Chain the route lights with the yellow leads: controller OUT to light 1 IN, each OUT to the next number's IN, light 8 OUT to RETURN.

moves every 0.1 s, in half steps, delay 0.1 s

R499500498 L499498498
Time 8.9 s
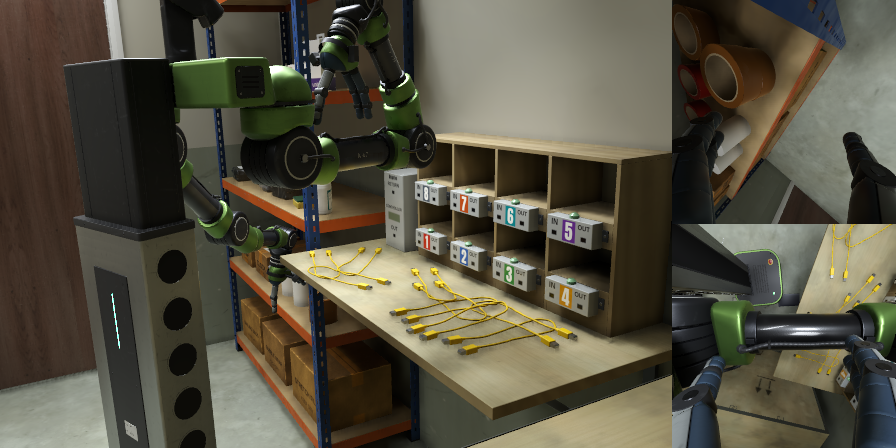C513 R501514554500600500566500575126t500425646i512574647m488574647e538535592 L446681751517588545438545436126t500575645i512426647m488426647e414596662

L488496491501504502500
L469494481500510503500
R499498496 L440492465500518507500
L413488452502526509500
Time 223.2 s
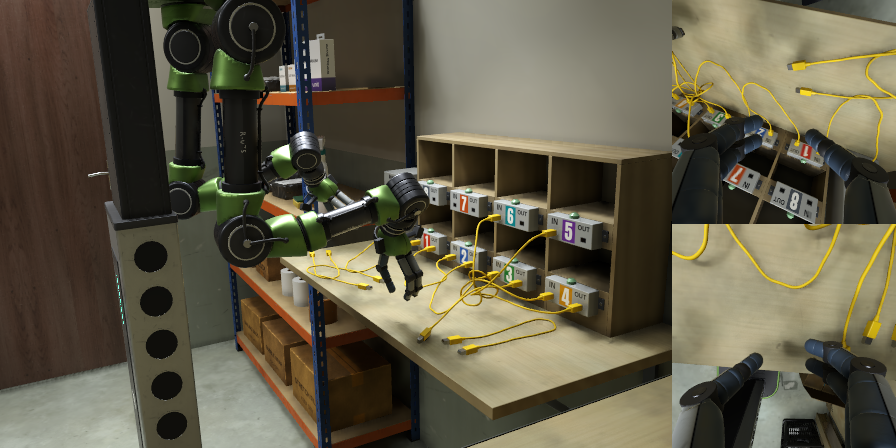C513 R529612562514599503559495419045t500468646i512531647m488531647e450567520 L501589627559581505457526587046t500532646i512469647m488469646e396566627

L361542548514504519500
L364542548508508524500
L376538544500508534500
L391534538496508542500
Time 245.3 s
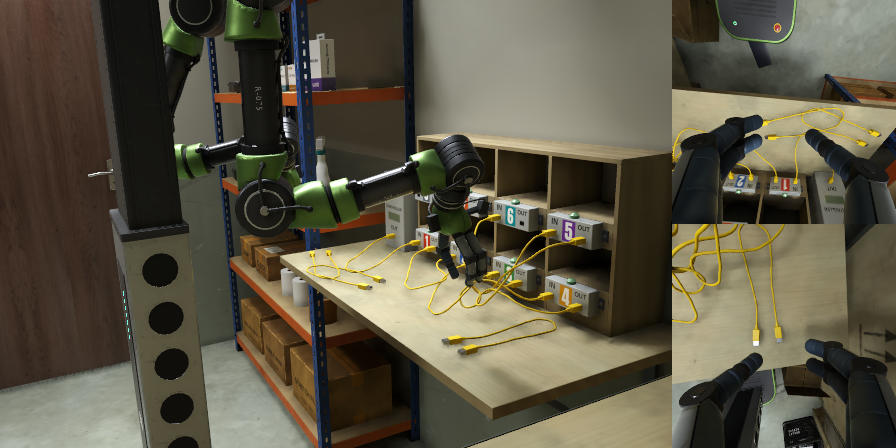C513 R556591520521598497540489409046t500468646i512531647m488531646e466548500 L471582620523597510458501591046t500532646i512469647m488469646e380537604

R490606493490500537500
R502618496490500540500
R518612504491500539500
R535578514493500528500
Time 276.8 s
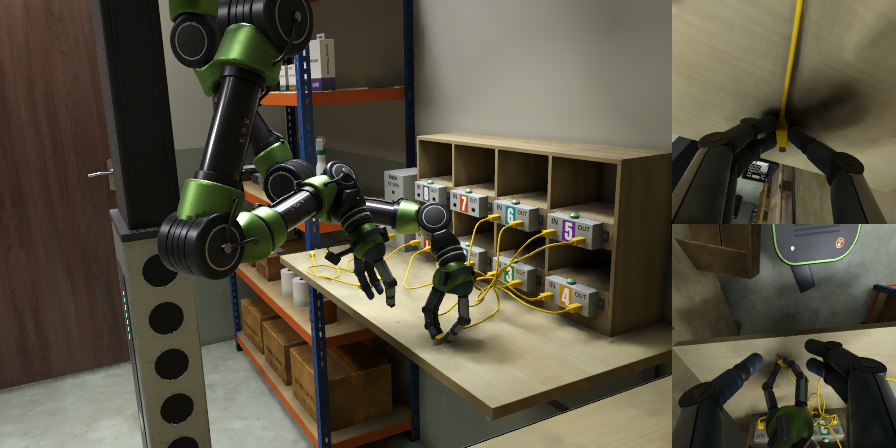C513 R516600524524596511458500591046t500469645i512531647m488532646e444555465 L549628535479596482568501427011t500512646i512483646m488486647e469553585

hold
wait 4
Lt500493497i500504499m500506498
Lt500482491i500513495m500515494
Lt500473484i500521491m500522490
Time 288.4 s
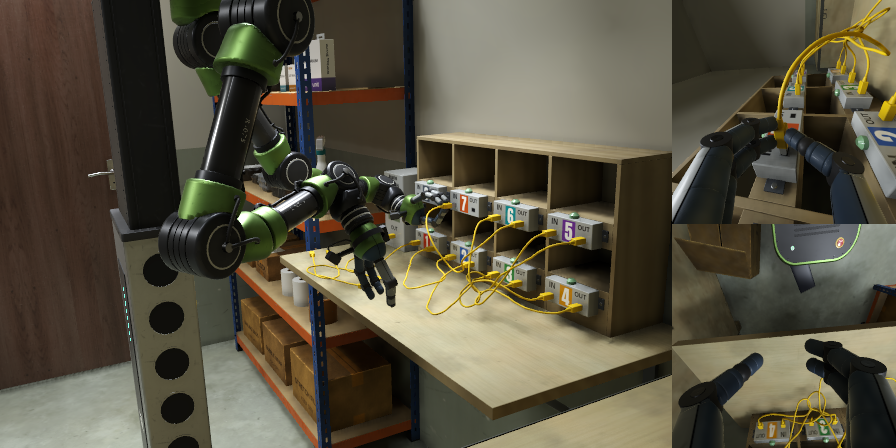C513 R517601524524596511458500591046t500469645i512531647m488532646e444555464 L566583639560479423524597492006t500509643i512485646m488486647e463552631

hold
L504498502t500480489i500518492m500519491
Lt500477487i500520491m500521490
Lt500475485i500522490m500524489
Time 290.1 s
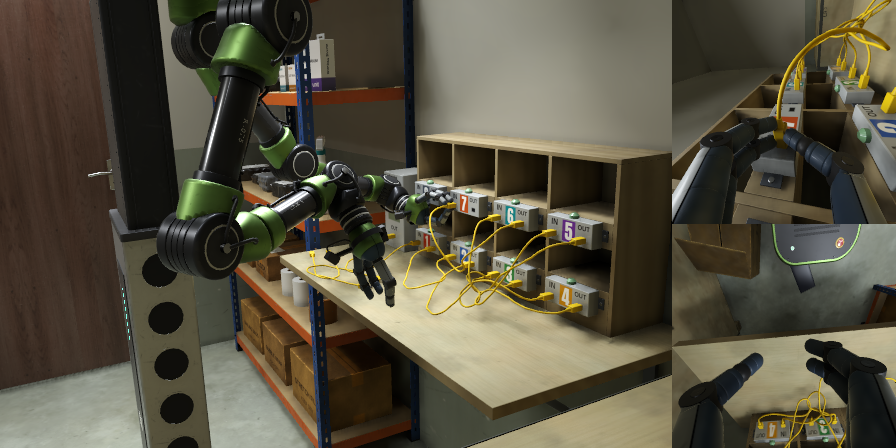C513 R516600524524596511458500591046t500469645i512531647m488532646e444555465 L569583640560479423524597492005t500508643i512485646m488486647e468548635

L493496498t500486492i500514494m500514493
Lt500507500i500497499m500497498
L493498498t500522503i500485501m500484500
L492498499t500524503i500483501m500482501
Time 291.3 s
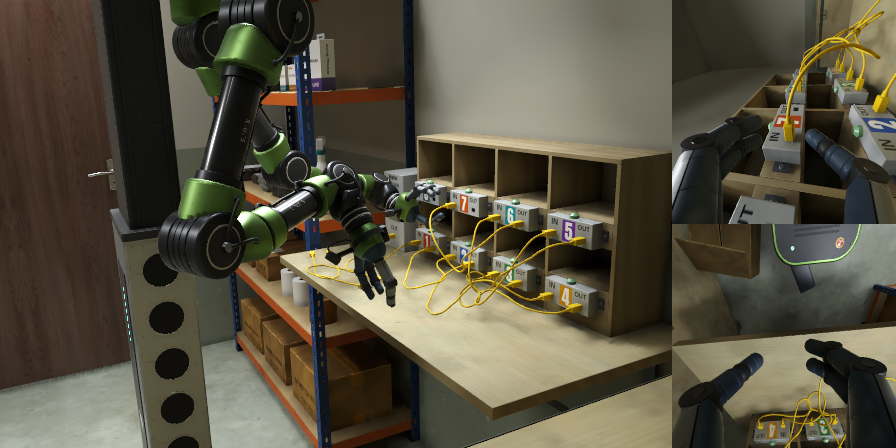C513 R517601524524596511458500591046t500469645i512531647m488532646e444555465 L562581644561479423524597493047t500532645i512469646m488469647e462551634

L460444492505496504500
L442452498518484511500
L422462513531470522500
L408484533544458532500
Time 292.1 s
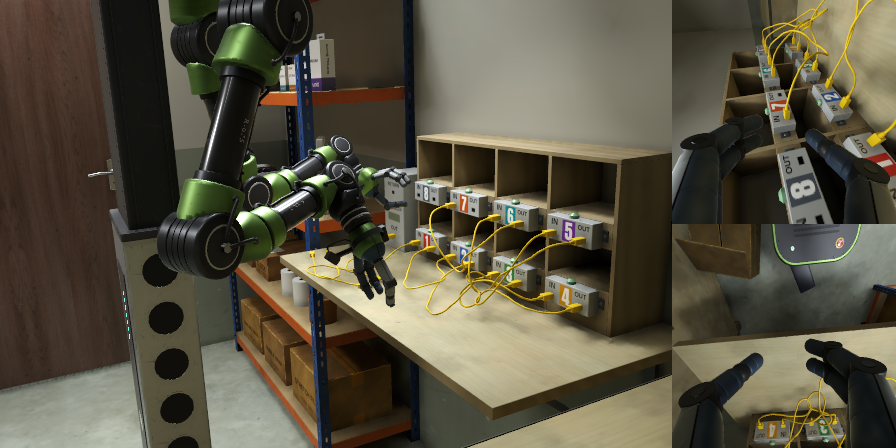C513 R516600524524596511458500591046t500469645i512531647m488532646e444555465 L539575654583525450491594532047t500532645i512469646m488469646e439564616

L419540565548442559500
L419540565545442561500
L419542565542442564500
L420542566540440565500
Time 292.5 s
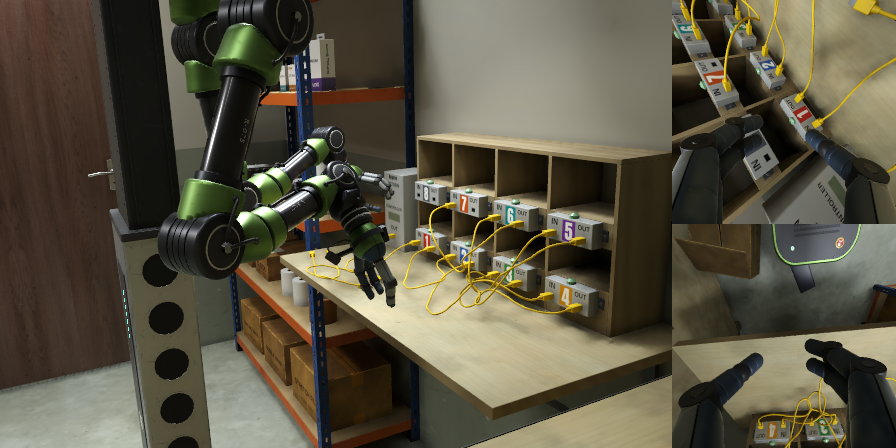C513 R516600524524596511458500591046t500469645i512531647m488532646e444555465 L525583666578562491448572545047t500532645i512469646m488469646e432565608

L421546568539440566500
L418548570531440559500
L416550574522442551500
L408554580509446536500
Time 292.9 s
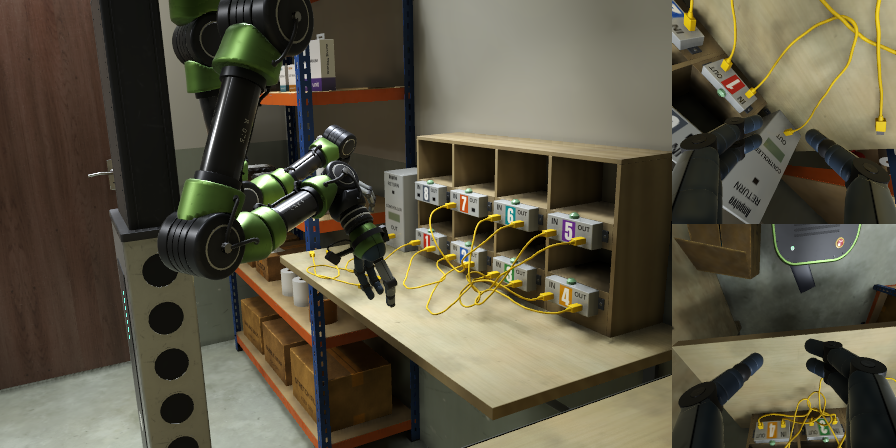C513 R516600524524596511458500591046t500469645i512531647m488532646e444555465 L511591679548583529414539532047t500532645i512469646m488469646e433565607

L401558588499448523500
L400558586496454511500
L408554580496458505500
L423544564498466504500
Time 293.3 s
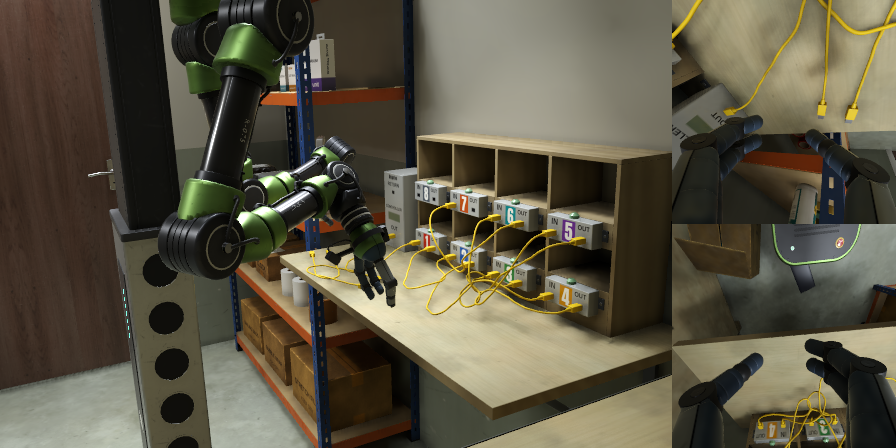C513 R516600524524596511458500591046t500469645i512531647m488532646e444555465 L494601694526587541404527505047t500532645i512469646m488469646e436565611

L441532548500472503500
L464518529
hold
L494502502500498500500
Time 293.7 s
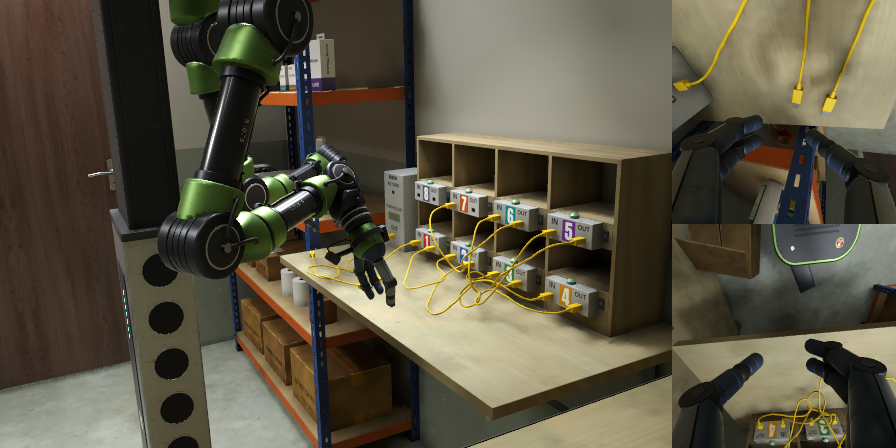C513 R516600524524596511458500591046t500469645i512531647m488532646e444555465 L485607703519588544404525491047t500532645i512469646m488469646e436564614

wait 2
L499498498
R499492498e500492500 L499490498e499492498
R499476498e500476500 L499474498e499476498
R499456498e500458500 L499454498e499460498
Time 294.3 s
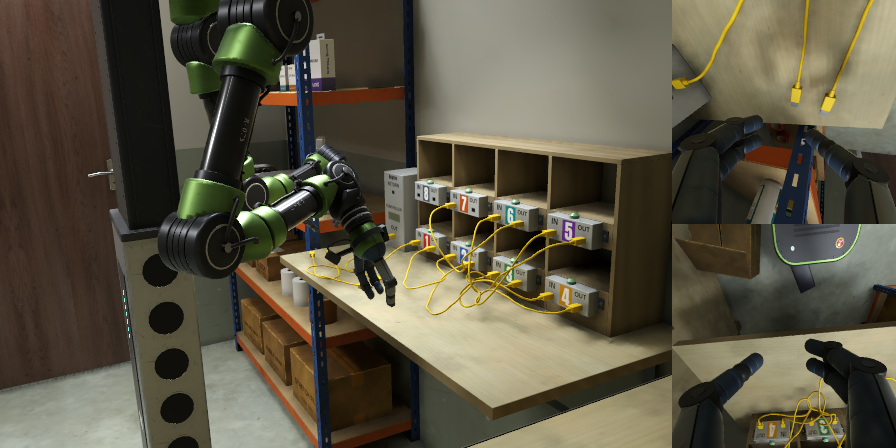C513 R516600524524596511458500591046t500469645i512531647m488532646e444555465 L485606703519588544404525490047t500532645i512469646m488469646e436564615

R499440498e500450500 L499440498e500448500
R499434498e500446500 L499434498e500446500
R499438498e500446500 L499438498e500446500
R499444498e500446500 L499442498e500446500
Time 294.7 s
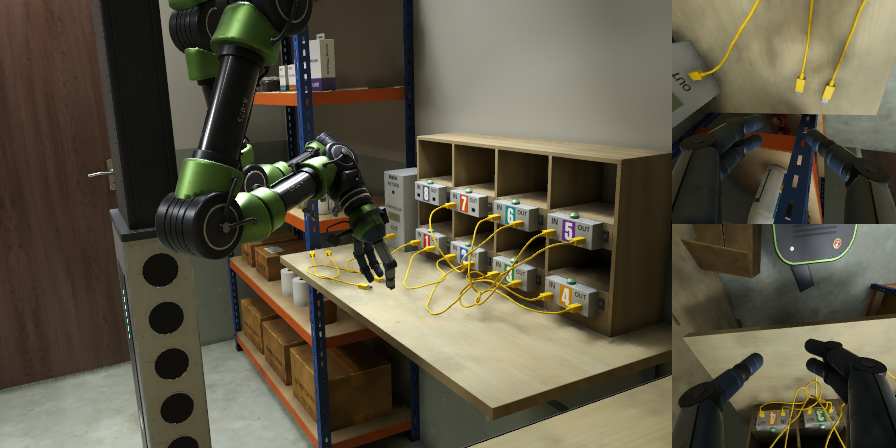C513 R517590524524596511458500591046t500469645i512531647m488532646e444547465 L485596703519588544404525490047t500532645i512469646m488469646e436556615

R497454500e499446498 L499452498e499448498
R497468500e499454498 L499468498e498456497
hold
hold
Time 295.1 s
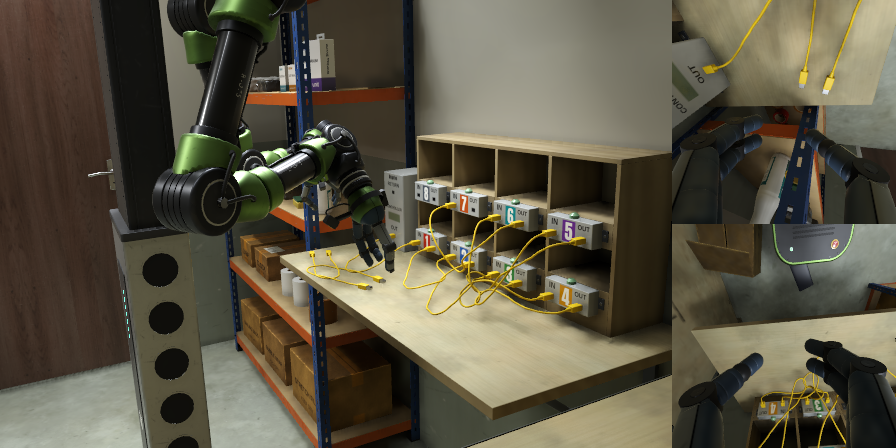C513 R516583524524596511458500591046t500469645i512531647m488532646e444538465 L485589703519588544404525490047t500532645i512469646m488469646e436547615

hold
R499498498
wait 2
L497510500497500502500
L500530500489500506500
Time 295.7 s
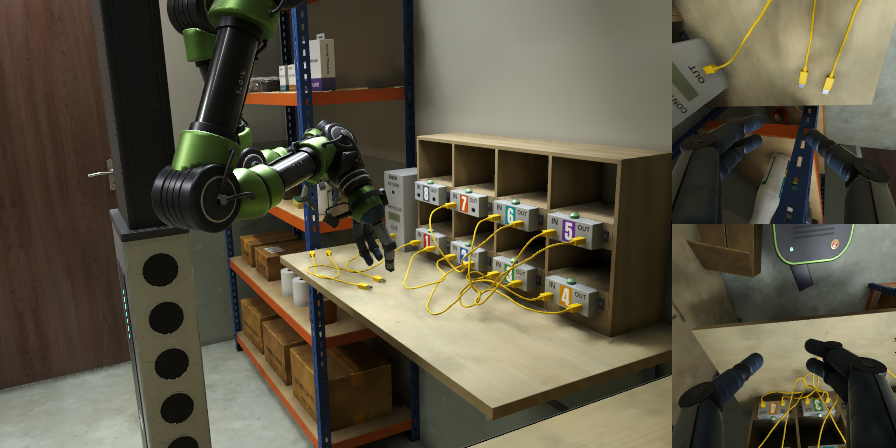C513 R516583524524596511458500591046t500469645i512531647m488532646e444537465 L485589703519588544404525490047t500532645i512469646m488469646e436546615

L502558503480500510500
L505584506471500514500
L506602508466500518500
L506608508465502520500
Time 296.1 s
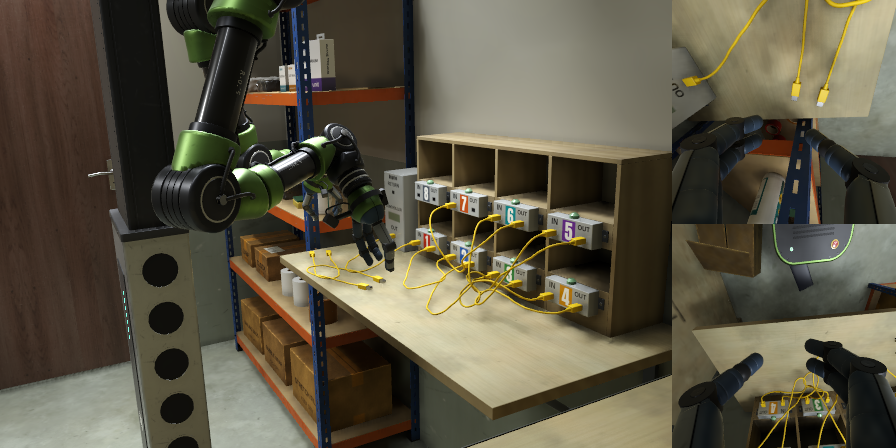C513 R516582524524596511458500591046t500469645i512531647m488532646e444537465 L485600703513594532402518487047t500532645i512469646m488469646e440545619

L506596505470502517500
L504576502479502513500
L499548498489500506500
L498524497
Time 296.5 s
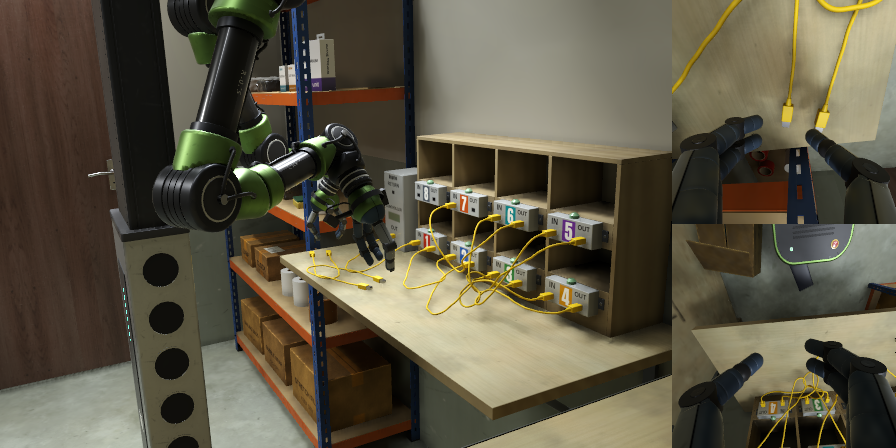C513 R517582524524596511458500591046t500469645i512531647m488532646e444537465 L486616704503599516401506486047t500532645i512469646m488469646e449539631

hold
L499500498500500500500
L499498498
hold
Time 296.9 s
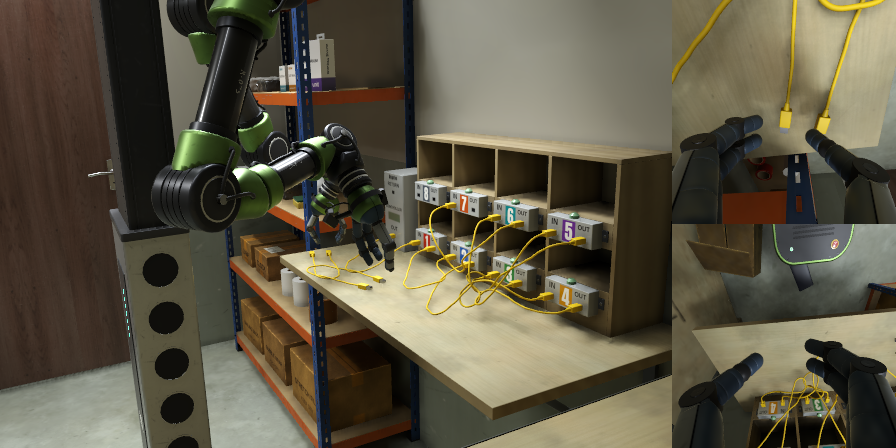C513 R516582524524596511458500591046t500469645i512531647m488532646e444537464 L486618704503599516401505486047t500532645i512469646m488469646e450538633

hold
hold
hold
L499510498t500495500i500505500m500505500
L499524498500502500500
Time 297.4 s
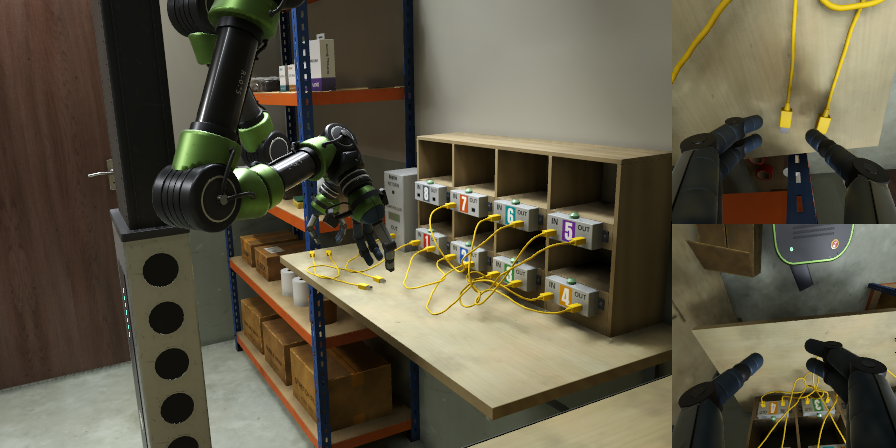C513 R516582524524596511458500591046t500469645i512531647m488532646e444537465 L486618704503599516401505486047t500532645i512469646m488469646e450538633

L499536498t500495500i500505500m500505500
L499538498t500495500i500505500m500505500
L499534498t500495500i500505500m500505500
L499528498t500496500i500505500m500505500
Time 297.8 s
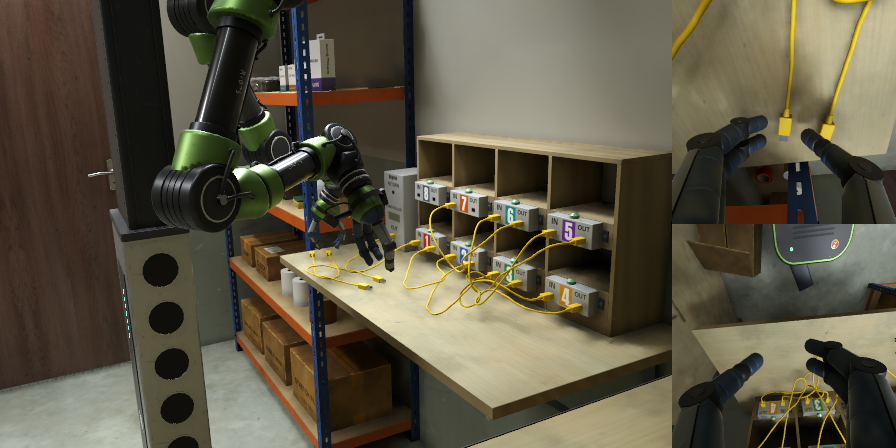C513 R516582524524596511458500591046t500469645i512531647m488532646e444537465 L486624704503599515401505487035t500526645i512475646m488474646e451537634

L497520500500500500500t500495500i500505500m500505500
L497512500t500496500i500505500m500505500
Lt500496500i500505500m500505500
Lt500496500i500505500m500505500
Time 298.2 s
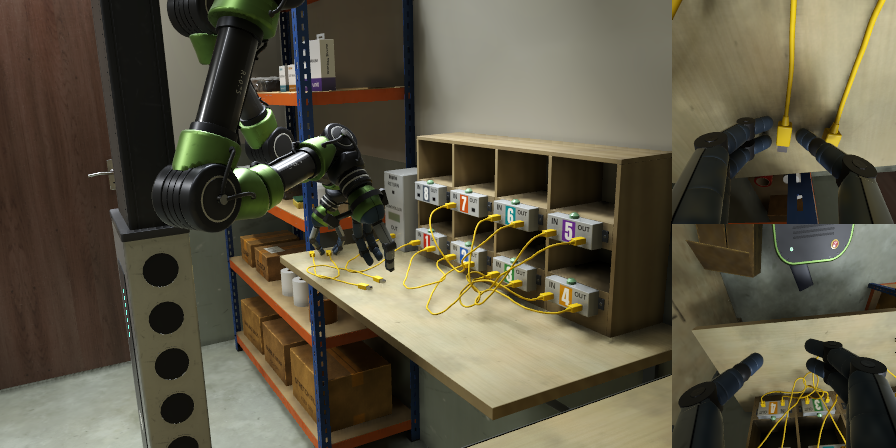C513 R516582524524596511458500591046t500469645i512531647m488532646e444537465 L486628704503599515401505487023t500521645i512481646m488480646e453536636

Lt500496500i500505500m500505500
Lt500496500i500505500m500505500
Lt500496500i500505500m500505500
Lt500501500i500505500m500501500
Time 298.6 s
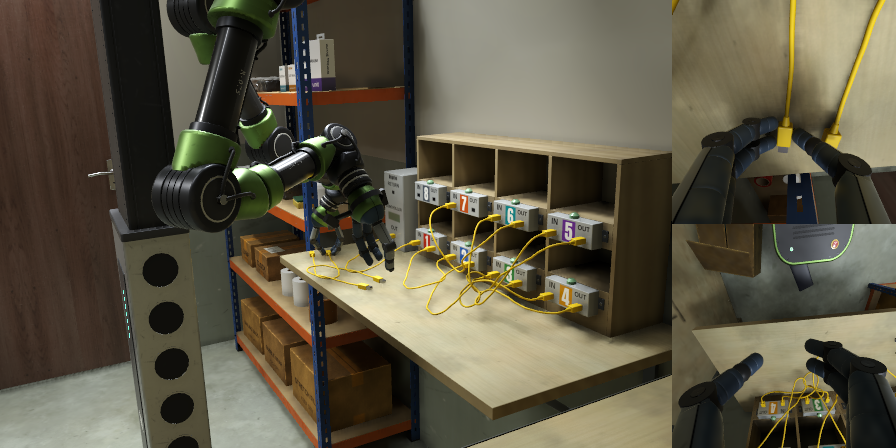C513 R516582524524596511458500591046t500469645i512531647m488532646e444537465 L486628704503599515401505487014t500517645i512485647m488486647e453536636

Lt500489496i500508497m500508497
Lt500478489i500516492m500516492
Lt500470482i500522488m500523488
Lt500472484i500523489
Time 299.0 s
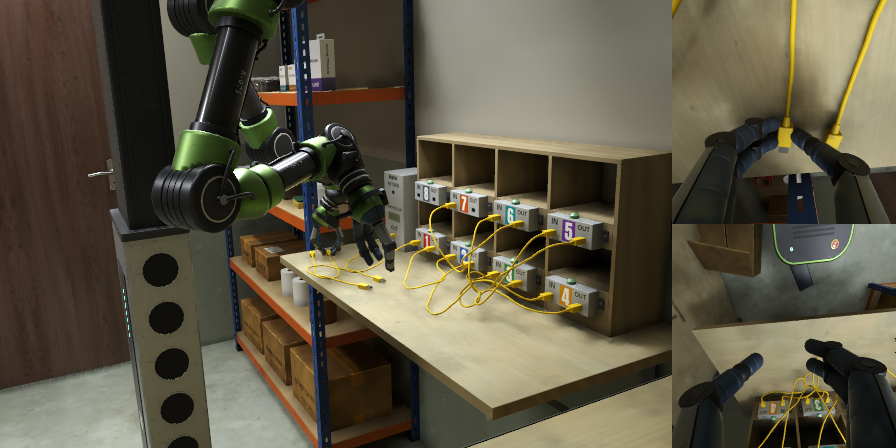C513 R517583524524596511458500591046t500469645i512531647m488532646e444537465 L486628704503599515401505487011t500515645i512487646m488487646e453536636

L499500498t500476487i500521490m500521490
Lt500474486i500524489m500524489
Li500524488
L499496498m500524488
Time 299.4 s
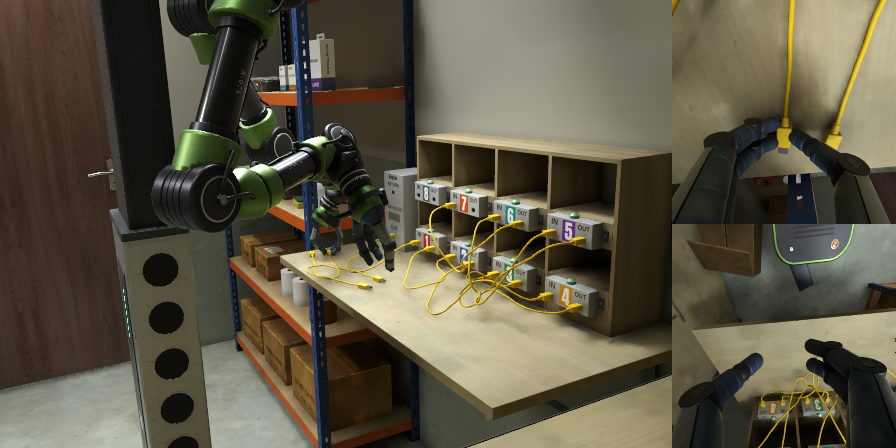C513 R516582524524596511458500591046t500469645i512531647m488532646e444537465 L486628704503599515401505487009t500513644i512487646m488487646e453536636

L498480497
L501458494500504500500t500476487i500522489m500522489
L505430484502512499500t500482492i500518492m500518492
L511412467503520498500i500517492m500517492
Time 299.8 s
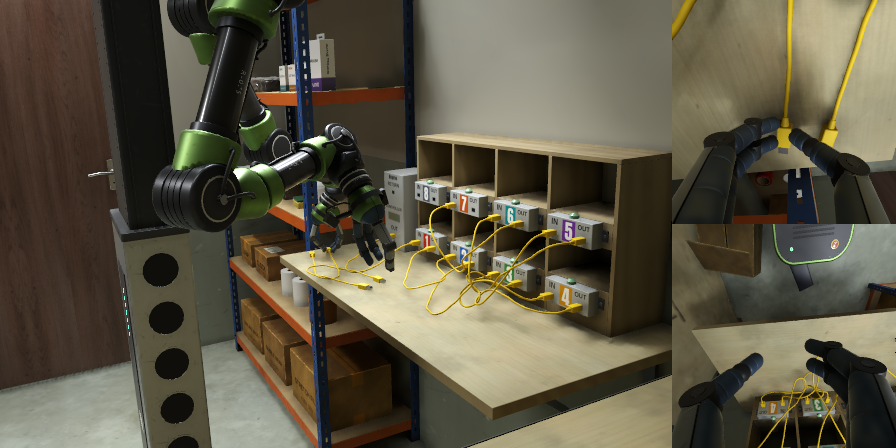C513 R517582524524596511458500591046t500469645i512531647m488532646e444537465 L486624704503599515401505488009t500514644i512487646m488487646e452537635

L522410439506530495500t500479490i500520491m500519491
L533416416510534493500t500476488i500522490m500522490
L542428399513538491500t500473485i500524488m500524488
L547436391513536488500
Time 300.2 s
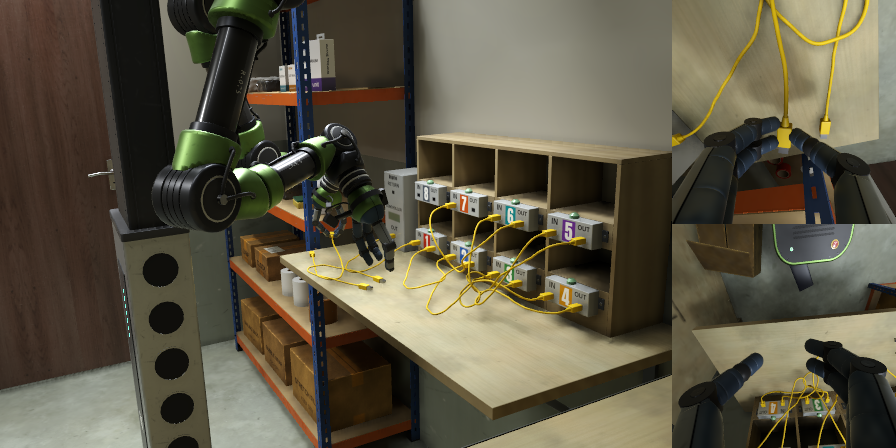C513 R516582524524596511458500591046t500469645i512531647m488532646e444537465 L490610694509598518400508505010t500514644i512487646m488488646e445543623

L550444386513536488500
L552446385512536486500t500474486
L553450386511536487500
L555452390508534487500
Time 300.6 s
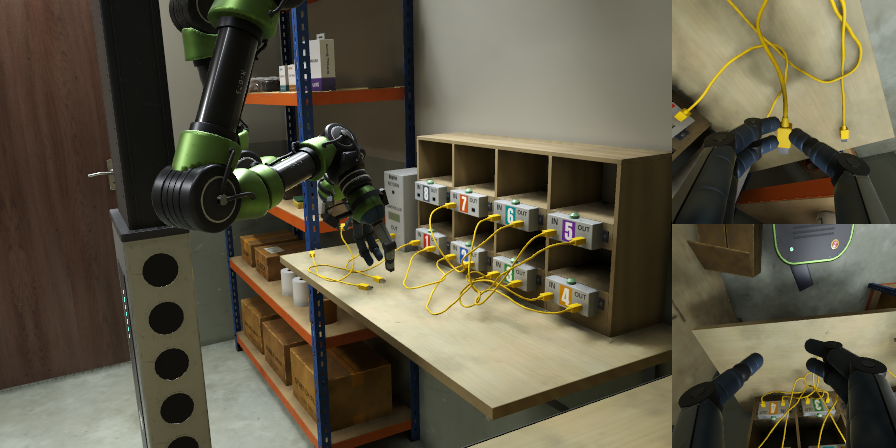C513 R517582524524596511458500591046t500469645i512531647m488532646e444537465 L499600674520595523405514527009t500514644i512487646m488488646e435547609

L558454390508534487500
L562456392505534486500
L565460393503536488500
L569464395500536490500
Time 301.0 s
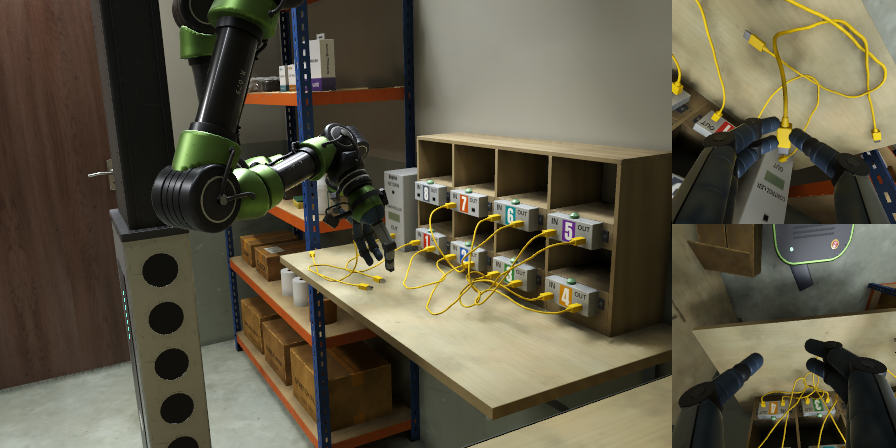C513 R516582524524596511458500591046t500469645i512531647m488532646e444537465 L509592656532592522413519546009t500514644i512487646m488488646e428548602

L572466395500536493500
L576468397499534496500
L577468399498534497500
L580468399498534497500
